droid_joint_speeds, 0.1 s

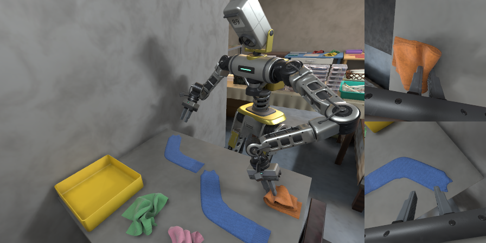R joints 18 36 -33 131 21 -93 42, 423 -176 145, 57 5 -82, 9 -100 0, 36. L joints 51 65 -80 101 57 -91 66, 343 413 29, -18 38 -91, 38 -82 -42, 12. Torso joints 448. Base. Camera 850 722 637, -37 -81 -45, -89 46 -8

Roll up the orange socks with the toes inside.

[0.00, 0.00, 0.00, 0.00, 0.00, 0.00, 0.00, 0.67, 0.01, -0.08, 0.01, -0.01, 0.00, -0.05, 0.04, 0.91, 0.000, 0.000, 0.000, 0.00]
